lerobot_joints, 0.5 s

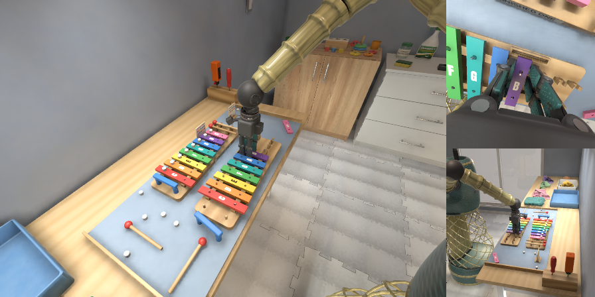R joints 124 36 32 111 -72 -50 -133, 691 -232 61, 0 0 -100, 12 -99 0, 29. Torso joints 592. Base. Camera 371 293 581, 50 -58 -64, -78 -62 -5
{"j1.pos": 124.1, "j2.pos": 36.2, "j3.pos": 32.4, "j4.pos": 111.1, "j5.pos": -72.2, "j6.pos": -49.6, "j7.pos": -132.8, "grip.pos": 26, "t1.pos": 592.1, "forward.pos": 0.0, "left.pos": 0.0, "turn_left.pos": 0.0}

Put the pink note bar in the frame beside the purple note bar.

{"j1.pos": 128.6, "j2.pos": 39.6, "j3.pos": 30.6, "j4.pos": 112.0, "j5.pos": -70.0, "j6.pos": -52.1, "j7.pos": -130.5, "grip.pos": 36, "t1.pos": 591.9, "forward.pos": 0.0, "left.pos": 0.0, "turn_left.pos": 0.0}
